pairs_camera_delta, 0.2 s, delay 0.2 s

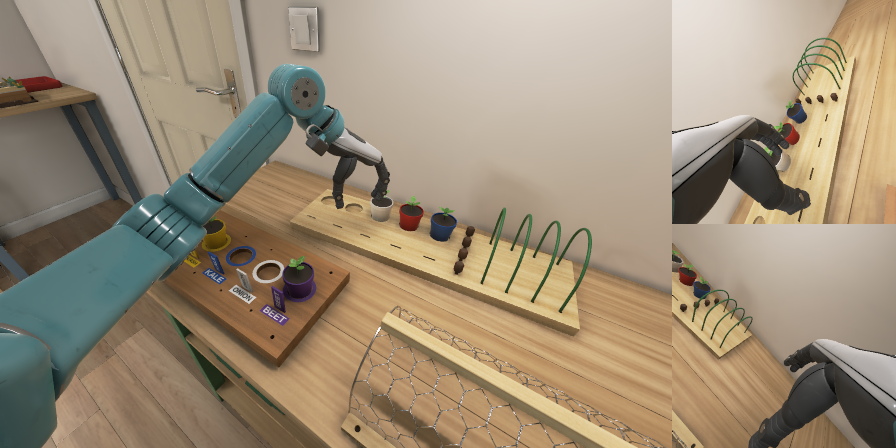R 446 80 190, 0 79 61, 46 -54 70, 96, tips 15 -12 123, 21 106 124, 4 106 125. L 44 -51 547, 0 80 59, -92 23 -32, 64, tips 15 -7 125, 23 -86 125, 6 -87 125. Base. Head 27 37. Camera 418, 0 -79 -61

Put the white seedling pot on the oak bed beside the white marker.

R: position x=+0 y=+0 z=+0 rotation rx=+0.0 ry=-0.1 rz=+0.0 | L: position x=+52 y=-37 z=+61 rotation rx=+1.0 ry=-1.0 rz=-0.8 grip=-1 thumb thumb_x=+0 thumb_y=+0 thumb_z=+0 index index_x=+0 index_y=+0 index_z=+0 middle middle_x=+0 middle_y=+0 middle_z=+0 | head pan=-0.1 tilt=+0.1
